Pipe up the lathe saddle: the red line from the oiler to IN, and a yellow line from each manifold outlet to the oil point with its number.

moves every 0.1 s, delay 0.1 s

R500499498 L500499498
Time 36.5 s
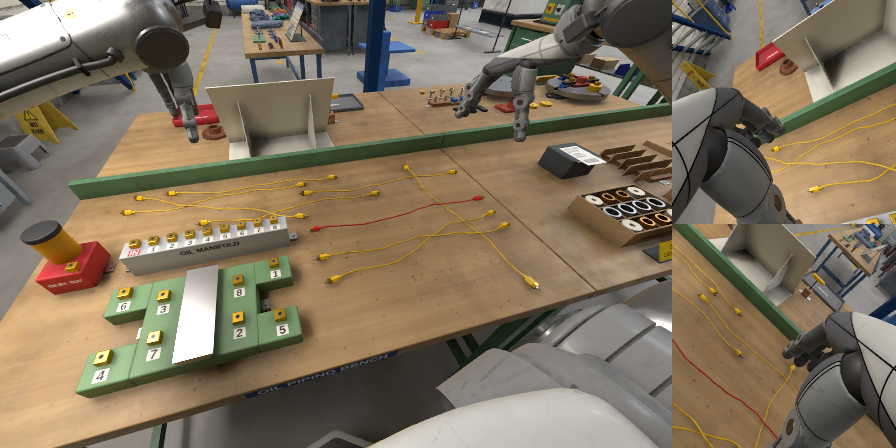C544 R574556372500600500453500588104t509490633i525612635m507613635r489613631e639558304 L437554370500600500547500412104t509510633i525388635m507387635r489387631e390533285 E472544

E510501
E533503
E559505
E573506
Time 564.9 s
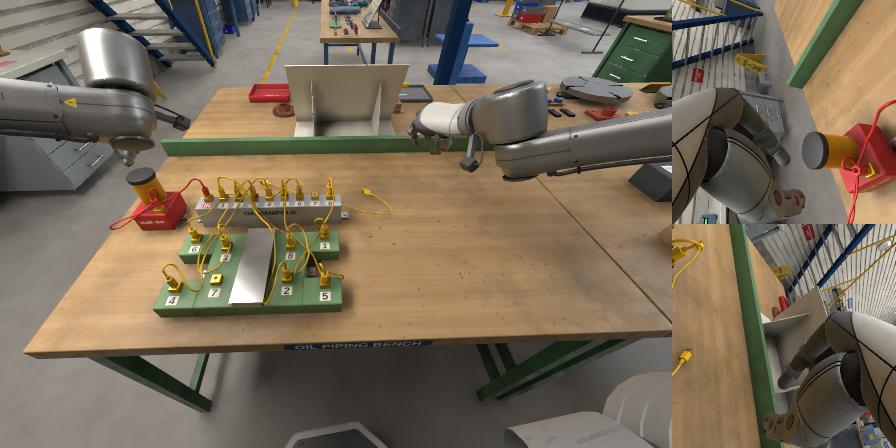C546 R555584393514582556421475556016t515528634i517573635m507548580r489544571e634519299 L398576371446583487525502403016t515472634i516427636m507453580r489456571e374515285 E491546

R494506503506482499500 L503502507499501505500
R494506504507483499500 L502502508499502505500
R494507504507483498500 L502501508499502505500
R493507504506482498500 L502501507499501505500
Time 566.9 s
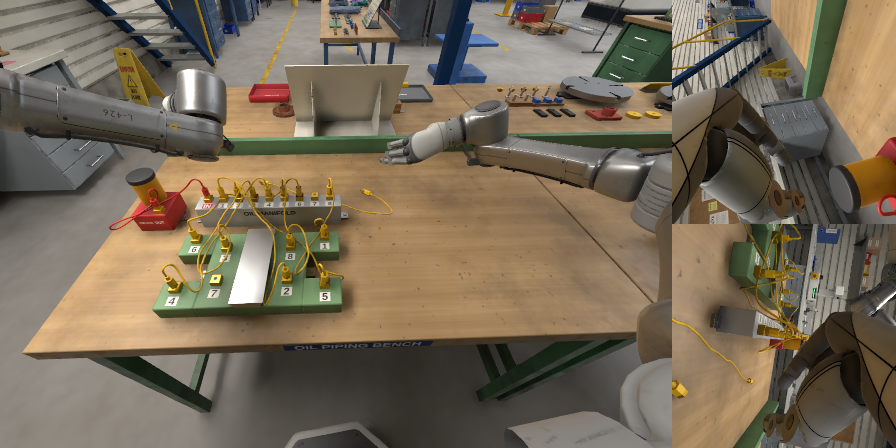C546 R538599404437553557430493429016t515528634i517573635m507548580r489544571e624560318 L402580389418556488515500401016t515472634i516427636m507453580r489456571e392519304 E491546

R490518506504488498500 L501502505499501504500
R490525506504491498500 L500501503
R490531505 L500500501500500501500
R490532504501498499500 L499499499500500501500
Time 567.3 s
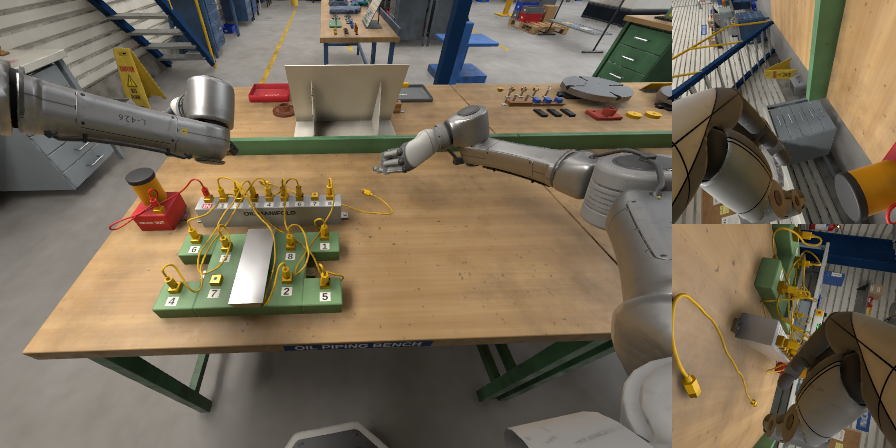C546 R534608407429551548444499417016t515528634i517573635m507548580r489544571e614566325 L403581391415552489513500401016t515472634i516427636m507453580r489456571e395521307 E491546

R493526503
R496516501
R498507500
hold
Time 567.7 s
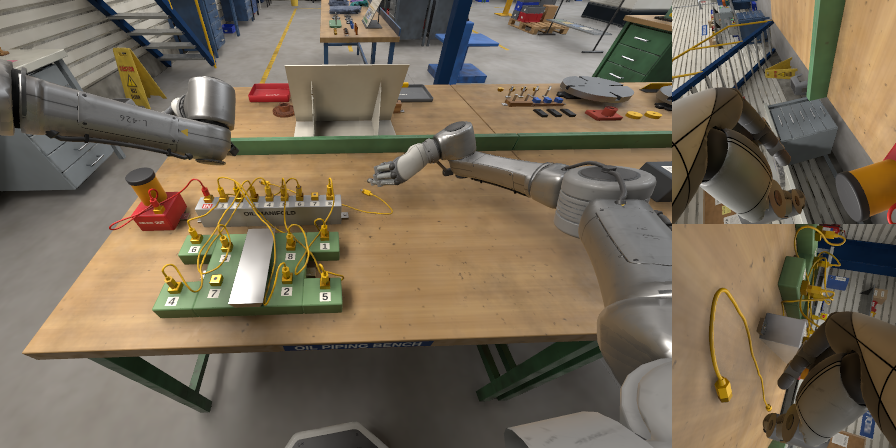C546 R531618408429551548444500417016t515528634i517573635m507548580r489544571e608572328 L402581391415551489513500401016t515472634i516427636m507453580r489456571e396521307 E491546

hold
hold
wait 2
R498498498
hold
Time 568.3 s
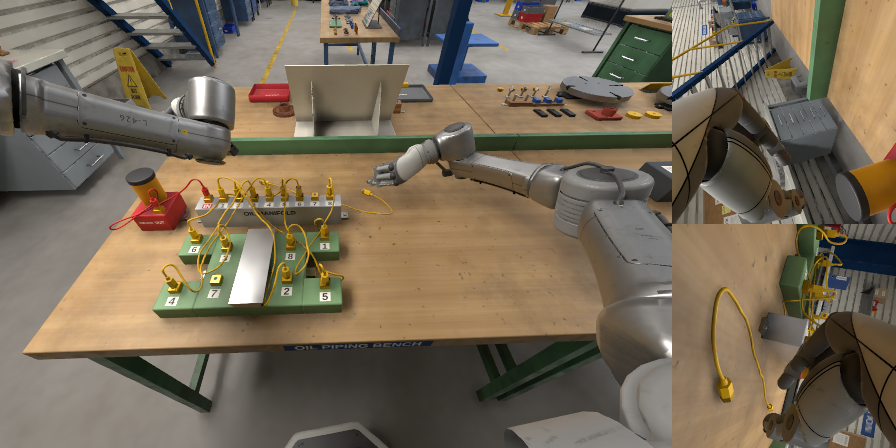C546 R531619409429551548444500417016t515528634i517573635m507548580r489544571e607573328 L402581391415551489513500401016t515472634i516427636m507453580r489456571e396521307 E491546

hold
hold
R498506499500501500500t500501500i500499500
R496515500500502500500t501508498i501492498m500499499r500500499
R495523501500503500500t500501500i499499500m500499500r500500501
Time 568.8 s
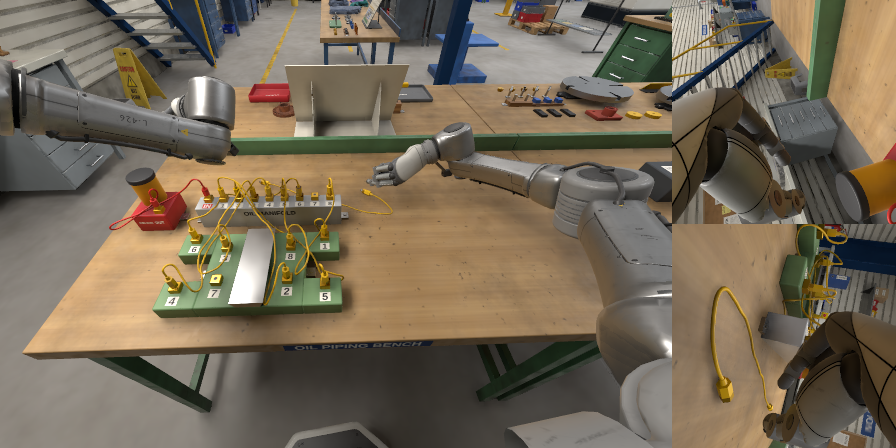C546 R531620409429551548444500417016t515528634i517573635m507548580r489544571e607573328 L402581391415551489513500401016t515472634i516427636m507453580r489456571e396521307 E491546

R495527502500503500500t500504499i500496499r500499500
R496524500t501513497i502488497m500500498r500500498
R498518499t499500500i500499500m500500501r500500499
R499513498t499495502i499506502r500500501
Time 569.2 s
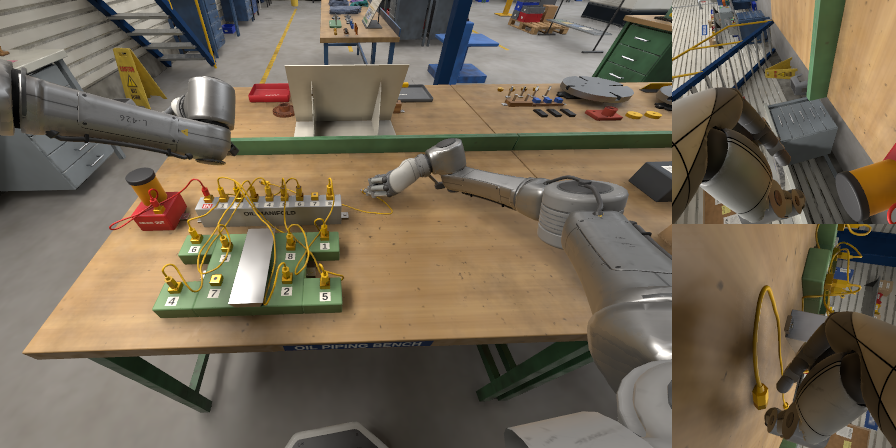C546 R529630410430551550441499419004t516536633i517565634m507547579r489543570e603580328 L402581391415551489513500401016t515472634i516427636m507453580r489456571e396521307 E491546

R500508498t498491502i498510502
R499503498t499496501i499505501
hold
hold
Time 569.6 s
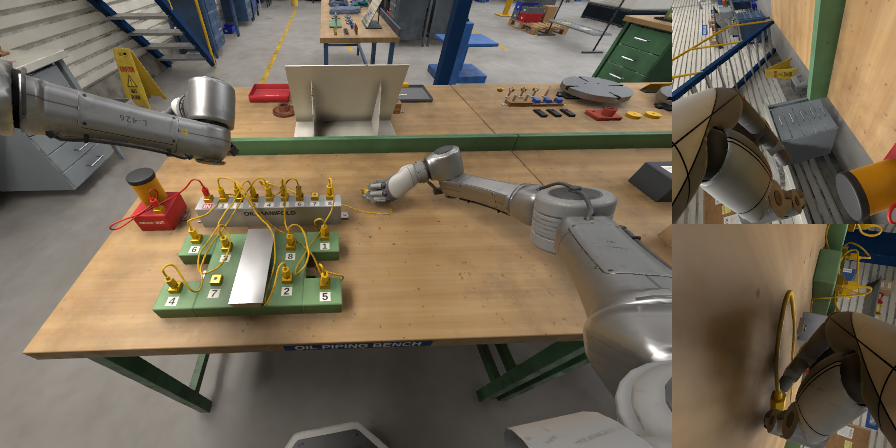C546 R529634410430551551441499419011t515531634i516570635m507547581r489543571e602582328 L402580391415551489513500401016t515472634i516427636m507453580r489456571e396521307 E491546

Rt500502500i500500501
Rt501505500i501496500
Ri501495500
R499502499t501506500i501493500
Rt501506500
Rt501506499i501492499
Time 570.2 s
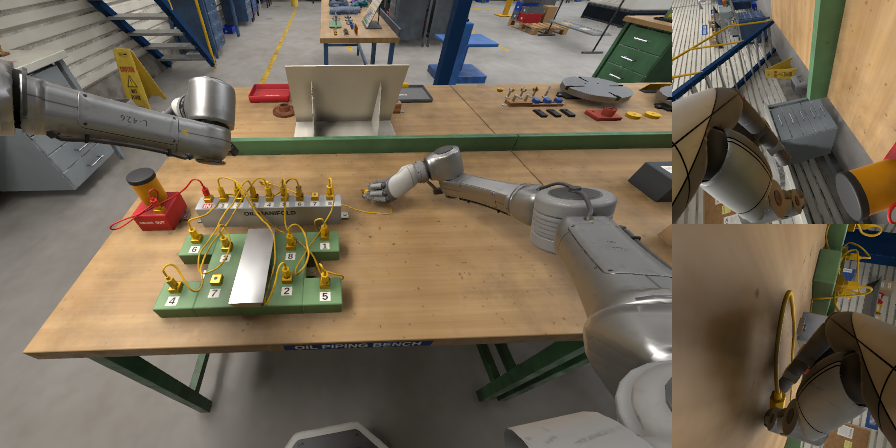C546 R529634410430551551441500419008t516533635i516568636m507547580r489543571e602582328 L402581391415551489513500401016t515472634i516427636m507453580r489456571e396521307 E491546

Rt501508499i501490499
hold
Rt501508498i502490497m500500499
Rt502519493i504481492m500500497r500500497
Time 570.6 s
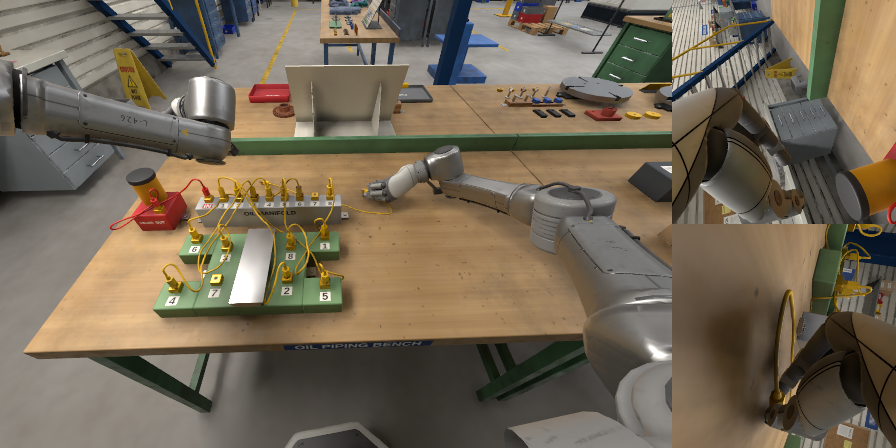C546 R529634410430551551441500419004t516536635i517564637m507547580r489543571e602582329 L402581392415551489513500401016t515472634i516427636m507453580r489456571e396521308 E491546

Rt503529488i505471486m500500496
R500503499500501499500t503529487i506469485r500500497
Rt503528488m500500497r500500497
R501503499t503528488m500500497r500500497
